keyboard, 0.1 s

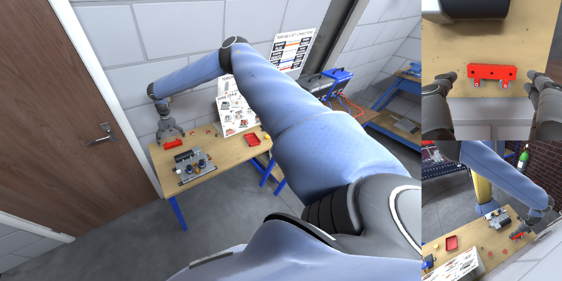R -267 734 723, 1 100 -1, -91 1 -41, 146, tips 0 -85 177, 15 84 178, -15 83 178. Base. Camera 810, 0 72 69, 100 0 0

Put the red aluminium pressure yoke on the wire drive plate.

> w1 x1
